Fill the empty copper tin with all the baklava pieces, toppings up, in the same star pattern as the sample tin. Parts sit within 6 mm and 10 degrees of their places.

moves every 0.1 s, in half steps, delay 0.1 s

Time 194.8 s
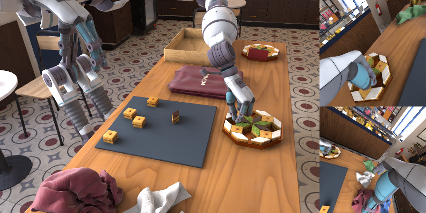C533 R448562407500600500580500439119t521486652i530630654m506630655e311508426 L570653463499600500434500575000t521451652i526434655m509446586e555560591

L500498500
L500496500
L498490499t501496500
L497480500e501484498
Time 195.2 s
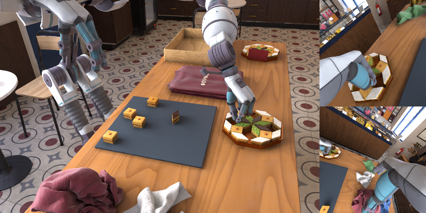C533 R448562407500600500580500439119t521486652i530630654m506630655e311508426 L570653463499600500434500575000t521451652i525435655m509446585e555559591

L498472499e502478501
L500468500t501495499i501505499
L499476502t501494498i501506498
L500484500t501494498i501507498m500500499
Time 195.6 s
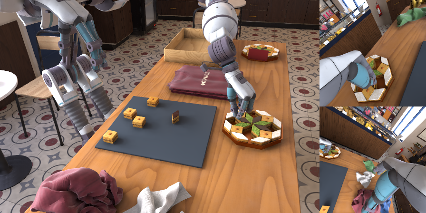C533 R448562407500600500580500439119t521486652i530630654m506630655e311508426 L570648463500600500434500575000t521450653i525434655m509446585e555556591

Lt501493498m500500498
Lt501496499i500505499
Li500504499m500499500
Lt500498499i500503499m500500502
Lt500499499i500501500m500500504
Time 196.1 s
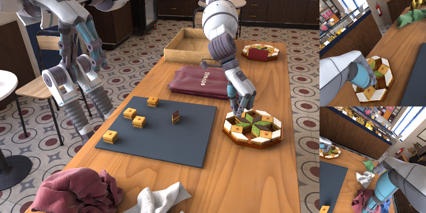C533 R448562407500600500580500439119t521486652i530630654m506630655e311508426 L570646463499600500434500575000t521451653i525435655m509445583e555555592

Lm500501505
Lt501497499i501501500
Lt501496499i501503499m500500501
Lm500500498
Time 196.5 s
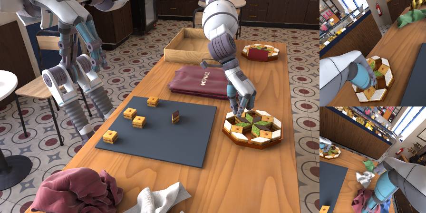C533 R448562407500600500580500439119t521486652i530630654m506630655e311508426 L570646463499600500434500575000t521452653i525434655m509446588e555555592

L490496502500496500500t501498499i500501499m500500499
L472488506500486500500t500506500i498488502m500500501
L448482510500476500500t500516500i497480502m500500505e500494497
L425482514500468500500t500520500i497476501m500500505e499494489
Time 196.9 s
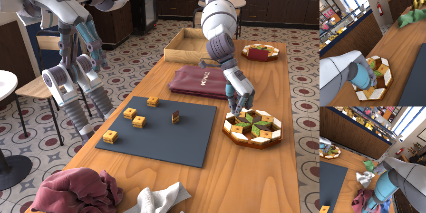C533 R448562407500600500580500439119t521486652i530630654m506630655e311508426 L567645463499600500431500572000t521453653i526436655m509446588e555555592

L409484517500464500500t501515500i498481500e498500480
L400492520500462500500i499491498e495508471
L397498520501460498500e494510459
L397500520501460498500t500500499e492510450
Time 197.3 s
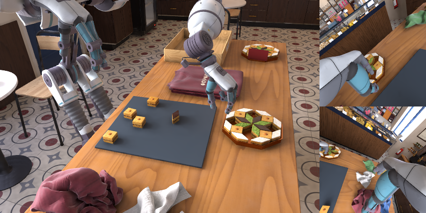C533 R448562407500600500580500439119t521486652i530630654m506630655e311508426 L553643466499600499418500557021t521471653i523413656m509446592e555555589

L396504522502460501500t500499500e488518442
L396504522502460501500e484524436
L397508520502460501500e481530431
L404512518503462500500e478534428
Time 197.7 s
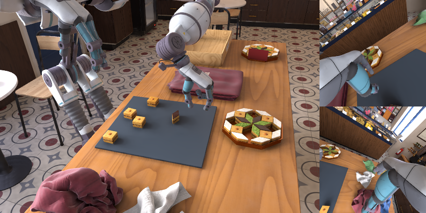C533 R448562407500600500580500439119t521486652i530630654m506630655e311507426 L530643471500600499404500528022t521471653i522412655m509446592e553559579

L418516516503464500500e477536436
L439518512504472501500
L463514508502480501500
L481508505502488501500
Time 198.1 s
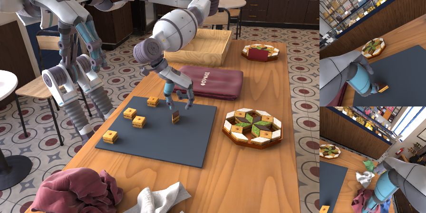C533 R448562407500600500580500439119t521486652i530630654m506630655e311507426 L513645474500600499400500504022t521471653i522412655m509446592e549566567

L490506502
hold
hold
hold
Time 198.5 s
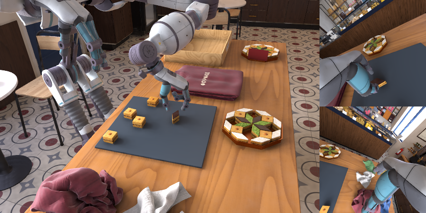C533 R448562407500600500580500439119t521486652i530630654m506630655e311508426 L511647475500600500400500499022t522471653i522412655m509446592e547568565

hold
hold
L497514500
L496530502500498500500
L496540502e494520495
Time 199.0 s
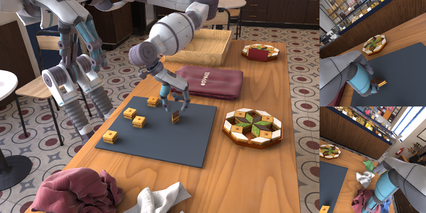C533 R448562407500600500580500439119t521486652i530630654m506630655e311508426 L510648475500600500400500499021t522471653i522412655m509446592e547569565

L498536499t500499500i500501500e495514496
L498526499t500496500i500504500
L499516502
L500506500t500496500i500505500
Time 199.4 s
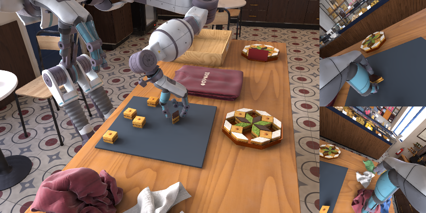C533 R448562407500600500580500439119t521486652i530630654m506630655e311507426 L510655475500600500400500498018t522469653i523414655m509446592e546572564

Lt500496500i501505500
L500500500
L500496500t500497500i501505500
L500484500t499500500i500501500
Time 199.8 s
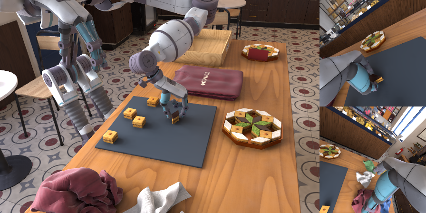C533 R448562407500600500580500439119t521486652i530630654m506630655e311507426 L510655475500600500400500498013t522465653i523419655m509446592e546573564

L500470500t500496499i500505499m500500498
L502454501t500495498i500505498m500501496e507472501
L506446499t501493498i501507498e508448496
L520456491500504500500t501494499m500500496e510432498
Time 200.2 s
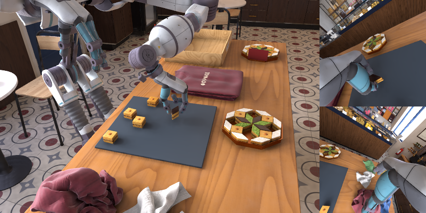C533 R448562407500600500580500439119t521486652i530630654m506630655e311508426 L510649475500600500400500498011t521465653i523420655m509446590e547570564

L541472481500508500500m500500496e509440505
L563490476502512501500m500500496e511464519
L581490470500514500500m500500496e512476527
L593492464500514500500e510480526
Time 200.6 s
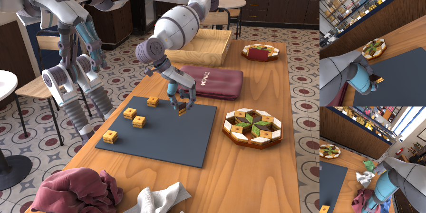C533 R448562407500600500580500439119t521486652i530630654m506630655e311508426 L519643471500600500400500504011t522465653i523420655m509446585e549559565

L596496464500514500500m500499497e509498527
L597500462500514500500
L597502462498516499500
L598502461498516499500
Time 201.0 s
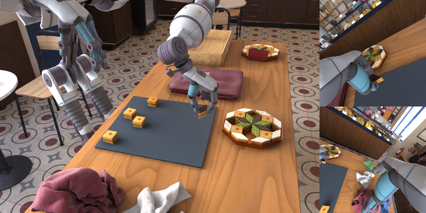C533 R448562407500600500580500439119t521486652i530630654m506630655e311507426 L539643464499600501401499514011t522465653i523420655m509445582e550557570

L598502463498516499500e504496511
L597504462498514499500e502496504
L597506462498514499500e500498497
L590512464498516499500e498506496
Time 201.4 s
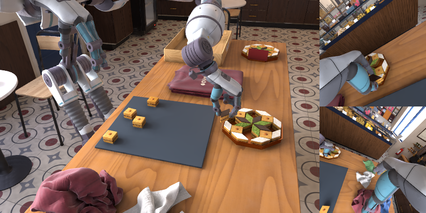C533 R448562407500600500580500439119t521486652i530630654m506630655e311508426 L559643456499600501403499525011t522465653i523420655m509445582e551557572

L582514468498516499500e497508495
L563514476498512499500e497510495
L543512481498508499500e497510495
L523510490498506499500e500508497
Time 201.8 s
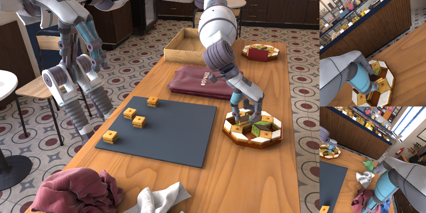C533 R448562407500600500580500439119t521486652i530630654m506630655e311507426 L574645450499600501406499534011t522465653i523420655m509445582e550558570

L512504494
hold
hold
L498500499498500499500
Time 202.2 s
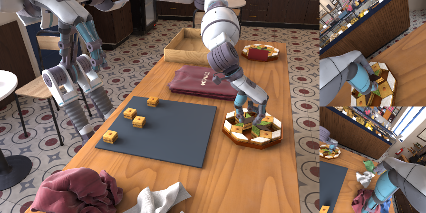C533 R448562407500600500580500439119t521486652i530630654m506630655e311508426 L576646449500600501407500536011t522465653i523420655m509445582e550559569

hold
hold
hold
L498504496499494502500
L495510493499488502500
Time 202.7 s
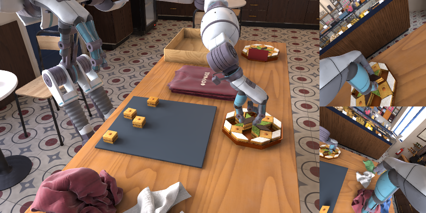C533 R448562407500600500580500439119t521486652i530630654m506630655e311508426 L576646449500600500406500535011t522465653i523420655m509445582e550559569

L495516493
L500518497
L502518501
L502514501t501495499i500504499m500499499
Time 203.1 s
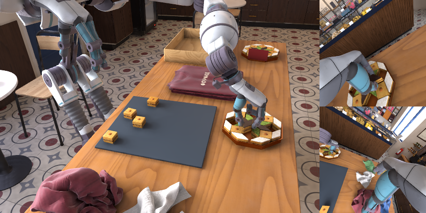C533 R448562407500600500580500439119t521486652i530630654m506630655e311508426 L576649448500600500405500531011t522465653i523420655m509445582e549561567

Lt500498500i500501500m500500499
L500500500t500501500i500499500m500501500
Lm500501501
Lt500501500i500499500
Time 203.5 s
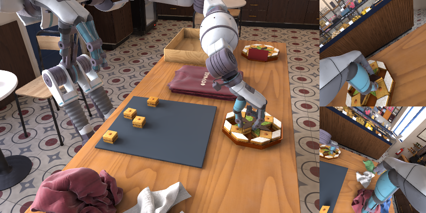C533 R448562407500600500580500439119t521486652i530630654m506630655e311508426 L576650448500600500405500531013t522466653i523419655m509446581e549562567

Lt500501500
Lt500503500i500497500
hold
Lm500500505
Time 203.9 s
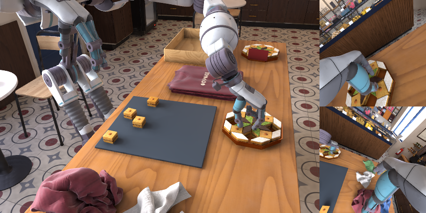C533 R448562407500600500580500439119t521486652i530630654m506630655e311508426 L576650448500600499405500531016t521468653i523417655m509446582e549562567

Li499499500m500500508
Li499499500m500500508
Lm500500506
hold
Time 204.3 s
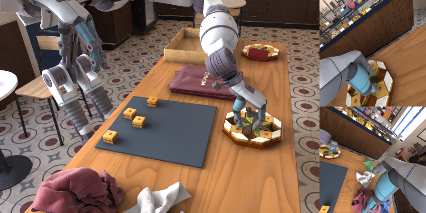C533 R448562407500600500580500439119t521486652i530630654m506630655e311508426 L576650448500600499405500531018t521469653i523415655m509446590e549562567

hold
L500484500m500499501
L500472500502498501500t500498500i500502500
L501472498500490500500t500495500i501505500e499482489
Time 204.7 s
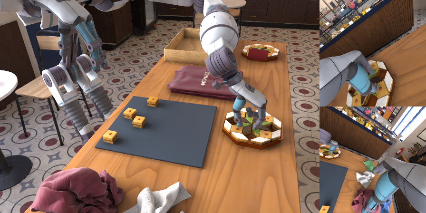C533 R448562407500600500580500439119t521486652i530630654m506630655e311508426 L576649448500600499405500531018t521469653i522415655m509446592e549562567

L500488497500480500500t500495500i501505500e493490477
L501498493500470500500t500495500i501505500
L502498491502464501500t500496500i500505500
L502500491503460500500t500496500i500505500
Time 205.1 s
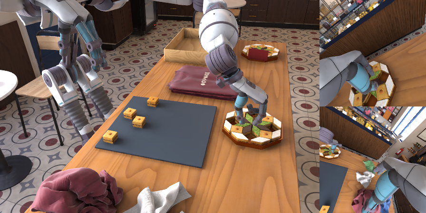C533 R448562407500600500580500439119t521486652i530630654m506630655e311507426 L576646448499600499401500515010t522464653i524421655m509445593e548560564

L500498490501460498500t500496500i501505500
L500500490501460498500t500496500i501505500e476506450
L502500491500460500500t500496500i501505500e476504450
L502500491500458500500t499496500i500505500
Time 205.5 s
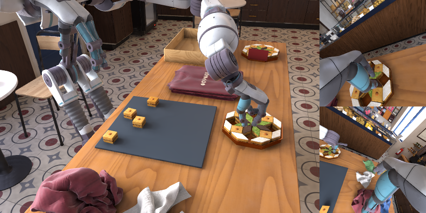C533 R448562407500600500580500439119t521486652i530630654m506630655e311507426 L576646446499600500400499491003t522459653i524426655m509445593e544562555

L502502491503458500500t499496500i500505500
L500502490503460500500t500495500i501505500
L500502490501460498500t500495500i500505500
L501504493501460498500t500495500i500504500
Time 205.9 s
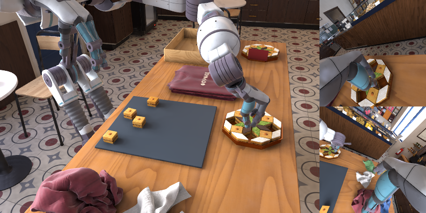C533 R448562407500600500580500439119t521486652i530630654m506630655e311507426 L577646444499600500409499459000t521454653i525432655m509445593e538565544

L501504493501462498500t500495500e463510447
L502504494500468500500t501496499i501505499m500500499
L501504496500476500500t501496499m500500496
L500502500503486500500t500497499
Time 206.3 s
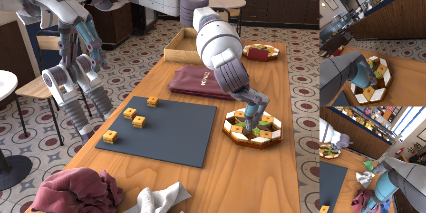C533 R448562407500600500580500439119t521486652i530630654m506630655e311507426 L577646442499600499422499437000t521451654i525434655m509445592e532567535

L500500500501494498500t500497499i500502499m500500498
L501498498500498500500i500501500m500500501
L500500500i500499500m500500503
Lt500497499
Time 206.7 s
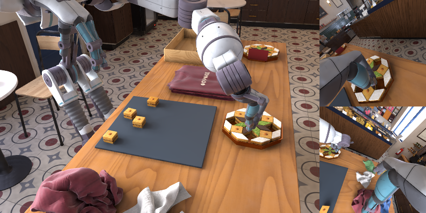C533 R448562407500600500580500439119t521486652i530630654m506630655e311507426 L577646442499600500425500434000t521453654i525437655m509445589e530568532

Lt500496499
Lt500497499
hold
Lm499500501
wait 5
Lt500497499
hold
Li500498501
L500502500
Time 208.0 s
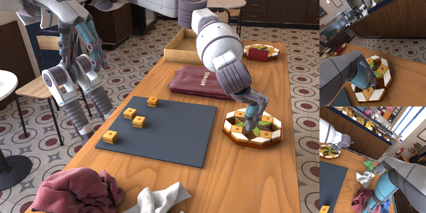C533 R448562407500600500580500439119t521486652i530630654m506630655e311507426 L577646442499600500425499434000t521453654i525437655m508445593e529568532

L498510496501498498500t500496499m500500499
L498518493500496497500t500493498i501505498m501500497
L497522495t500493498i501506498m501501496
L501522498t500496499i500503499m500500496
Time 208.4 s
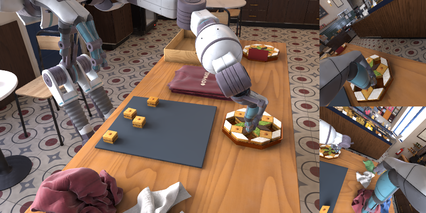C533 R448562407500600500580500439119t521486652i530630654m506630655e311507426 L577648442500600500426500433000t521451653i525434656m508445592e528569531

L500520500i500503499m500500496
L499518502m500500496
L499510502
L499506502i501503499
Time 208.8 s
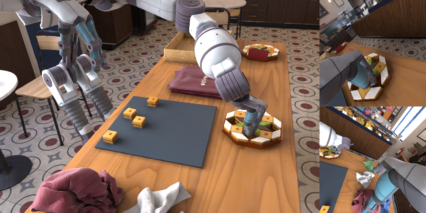C533 R448562407500600500580500439119t521486652i530630654m506630655e311507426 L577652441500600500426500433000t521450653i525434655m509445587e527572530

L500500503
L498500506
L498500506t500497499
L498500506
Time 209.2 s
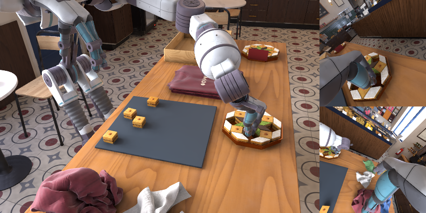C533 R448562407500600500580500439119t521486652i530630654m506630655e311507426 L577653442501600500426500433000t521450653i526434655m509446585e527572531

L498500506
L498500506t500496498i500505498
Li500505499
L499498502t500496499i500504499
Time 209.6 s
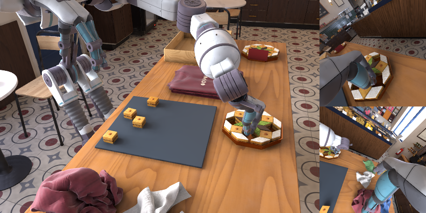C533 R448562407500600500580500439119t521486652i530630654m506630655e311507426 L576653443501600500426500433000t521450653i526434655m509446585e529572532

L500496497
L501492496
L500484497t501497500i499500500m500500501
L500476500i500499500m500500504e506480502
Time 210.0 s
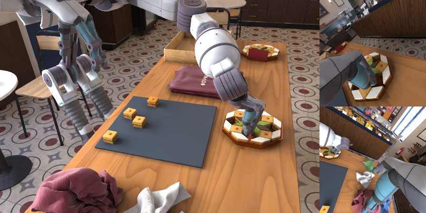C533 R448562407500600500580500439119t521486652i530630654m506630655e311507426 L576652443500600500426500433000t520452653i526436655m509446585e529572532

L502472501i499500500m500500505e507478503
L502472501t501496499i500502499e507482501
L500480500t501497499i500499500m500500503
Lt501495499i500503499
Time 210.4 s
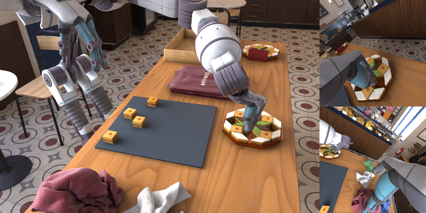C533 R448562407500600500580500439119t521486652i530630654m506630655e311507426 L576648443501600500426500433000t520452654i525435655m509446589e530568533

L500498500t501494499i501505499m500500499
L500500500m500500497
Lt501496499i501505499
Lt501498499i501503499m500500499
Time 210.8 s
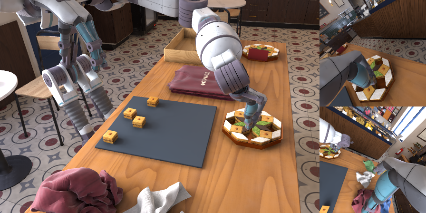C533 R448562407500600500580500439119t521486652i530630654m506630655e311508426 L576646443500600500426500433000t520450654i525434656m509446590e530568533

Lt501500499i500501499m500500502
Lm500500503
Li500498500m500500503
Li500498500m500500502
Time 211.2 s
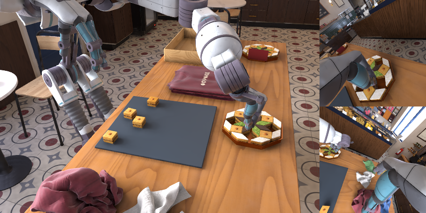C533 R448562407500600500580500439119t521486652i530630654m506630655e311507426 L576645443500600500426500433000t521452654i525436655m509446589e530568533

hold
hold
hold
hold
hold
hold
hold
Lt500497499
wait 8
Li500497501
hold
hold
Lt501495498i501502499m500500498
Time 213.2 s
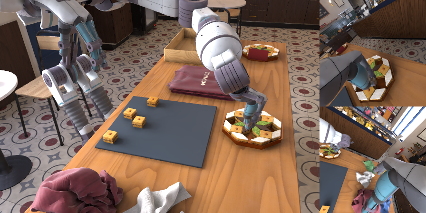C533 R448562407500600500580500439119t521486652i530630654m506630655e311508426 L576645443500600500426500433000t520452653i526435655m509446592e530568533

L497500500500502500500t501494498i501504498m500500497
L484496500500510500500t500503499i499496500m500500498
L472494500500518500500t500517501i498480503m500500501
L458490502500528500500t500526500i497470501m500500503
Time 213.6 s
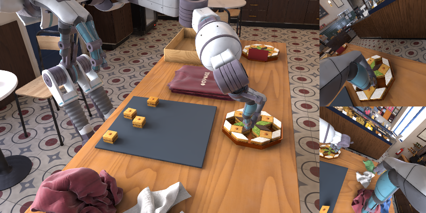C533 R448562407500600500580500439119t521486652i530630654m506630655e311508426 L575645443500600500424500435000t520452653i526437655m509446589e531567534

L446490503500536500500t500524500i496472501
L438488501500540500500t500514499i497482498e530480539
L435490502499540502500i498493498e527478537
L433492500499538502500t501501500
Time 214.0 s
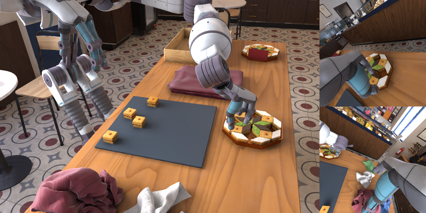C533 R448562407500600500580500439119t521486652i530630654m506630655e311508426 L565644443501600500411501454030t520478653i522407657m509446592e537565542

L433496503500538503500
L432496502502540501500t501499500i500501499
L433494503500540500500t500499500e516484525
L432496502499538502500t500498501e512484520
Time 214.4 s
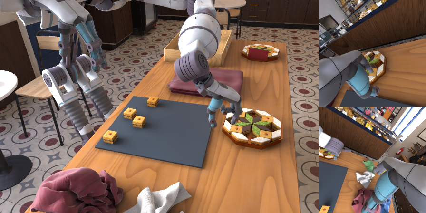C533 R448562407500600500580500439119t521486652i530630654m506630655e311508426 L553643444501600500403501476032t521479653i522406655m509446592e541562548

L432498502500538503500e511488519
L432500502502538501500e509492515
L433500500500540500500e509490515
L433500500499540502500e509490515
